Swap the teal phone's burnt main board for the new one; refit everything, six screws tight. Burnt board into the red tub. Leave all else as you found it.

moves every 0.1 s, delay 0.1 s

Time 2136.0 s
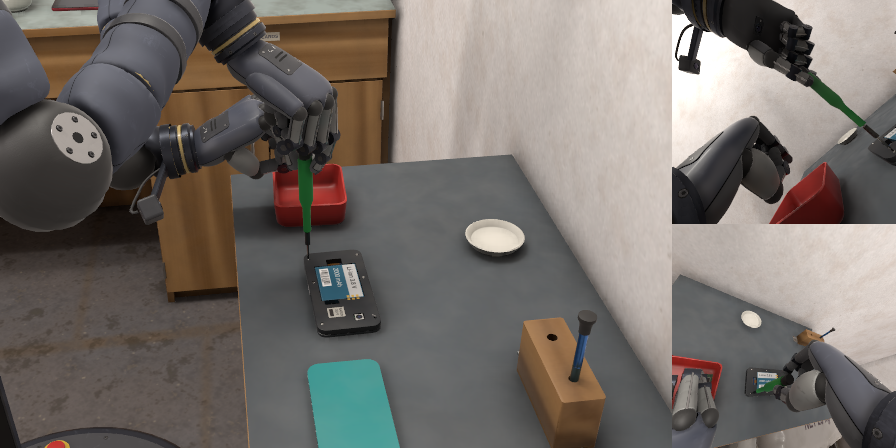C534 R494617456501600497593498464001t515537624i516562625m507545563r490543556l478542551e450580389 L495632485585549519449586506000t521456581i517452624m506456574r490460566l477462560e432596550

hold
hold
R500502499
R500500499
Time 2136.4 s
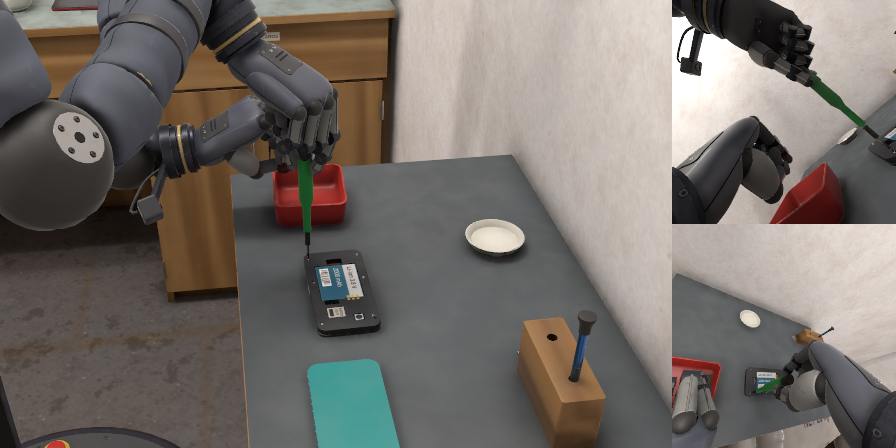C534 R494617456501600496593498464001t516537624i516562625m507545563r490543556l478542551e450580389 L495632485585549519449586506000t521456581i517452624m506456574r490460566l477462560e432596550

R500498499
R500496500500498500500
R500497500500489500500
R500499500499476500500
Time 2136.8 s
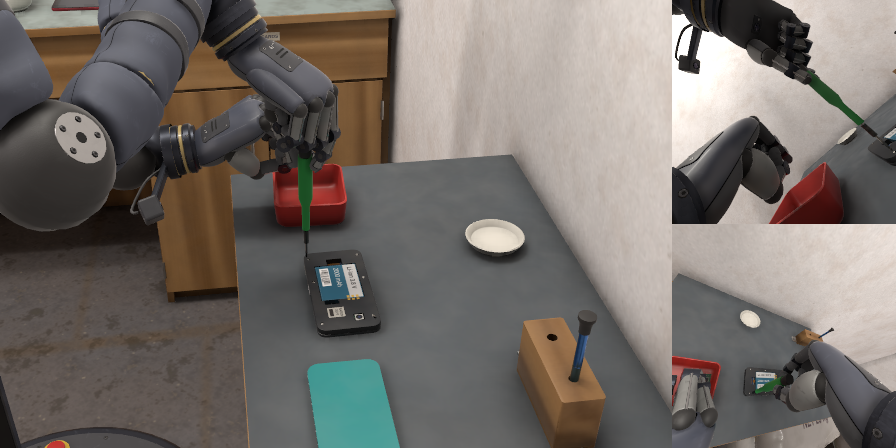C534 R494616456500600496595499470001t516537624i516562625m507545563r490543556l478542551e450579387 L495632485585549519449586506000t521456581i517452624m506456574r490460566l477462560e432596550

R500500499499461500500e501476462
R500500498500450500500
R500500497501445500500
R500499498501444500500e502455459
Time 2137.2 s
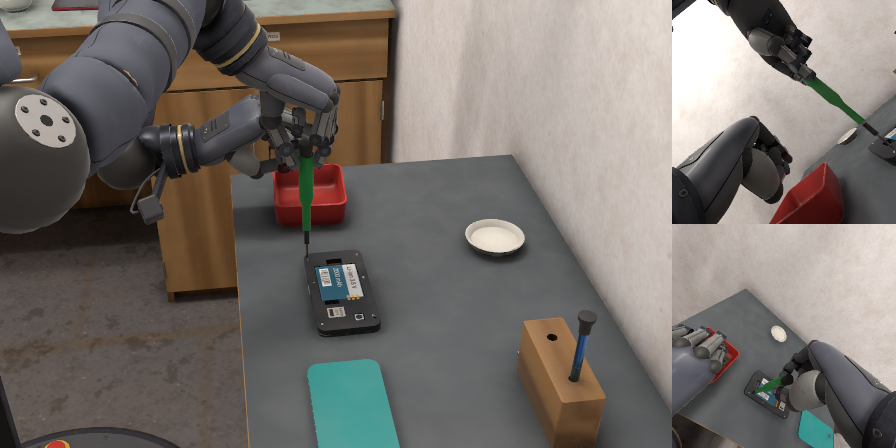C534 R494616456503600495596499527001t516537624i516562625m507545563r490543556l478542551e450570375 L495632485585549519449586506000t521456581i517452624m506456574r490460566l477462560e432596550

R500499499501448501500
R501499500501452501500
R501499501501457500500
R502499500501463500500e524459501
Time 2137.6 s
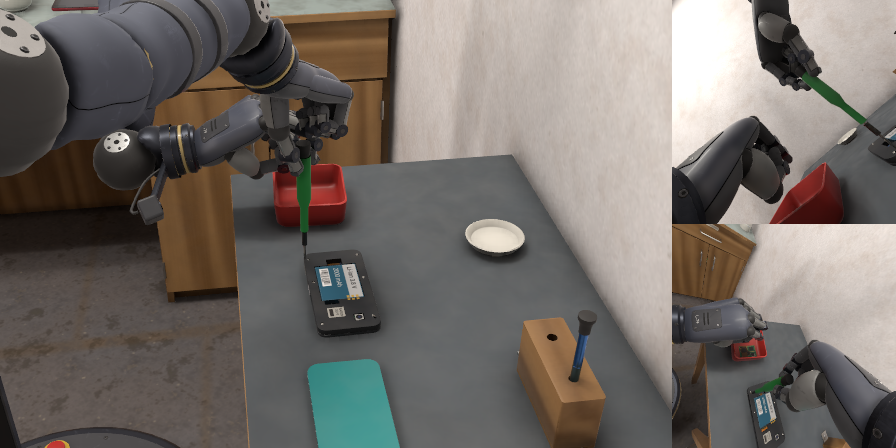C534 R494616455505600498552499585001t516537624i516562625m507545563r490543556l478542551e453553362 L495632485585549519449586506000t521456581i517452624m506456574r490460566l477462560e432596550

R502500499501467501500
R503499498500468500500
R502500500500467500500
R501500501500466500500e507511512
